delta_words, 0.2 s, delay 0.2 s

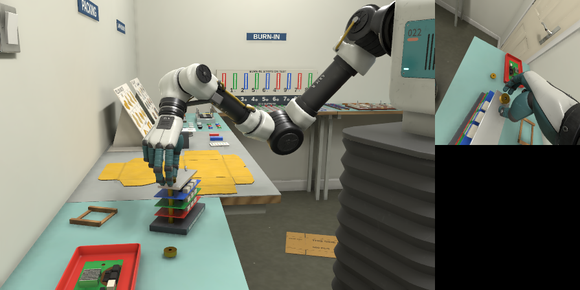R -107 261 815, -1 100 1, -23 1 -97, 35, tips 15 22 124, 24 71 125, 6 72 125, -10 40 66, -22 39 59. Base. Camera 1190, 0 22 97, 100 0 0

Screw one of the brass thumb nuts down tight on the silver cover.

R left 1 up 1 near 1 tipnear 1 ccw 32 close 1t500500500i500500500r500500500l500500500 B500500500
